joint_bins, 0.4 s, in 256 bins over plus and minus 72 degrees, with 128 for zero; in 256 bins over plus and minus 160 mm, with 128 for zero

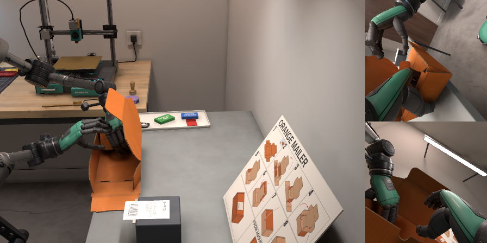R joints 60 37 -109 108 -61 -81 119, 490 -27 979, 91 19 -37, 36 8 93, 56, tips 15 11 125, 21 82 125, 4 82 126, -13 83 121, -28 85 109. L joints 41 35 -48 88 73 -57 -77, 533 93 881, 45 -2 -89, 12 99 4, 48, tips 15 -16 125, 20 -78 125, 4 -79 125, -12 -78 121, -27 -77 109. Torso joints 329. Base. Camera 691 -1222 1571, 4 91 -41, 100 -4 -1

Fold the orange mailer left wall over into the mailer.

128 128 128 128 128 128 128 149 128 128 128 128 128 128 128 128 128 128 128 128 128 128 128 128 128 128 128 128 128 128 127 129 130 128 128 126 128 128 128 128 128 128 128 128 128 128 128 128 128 128
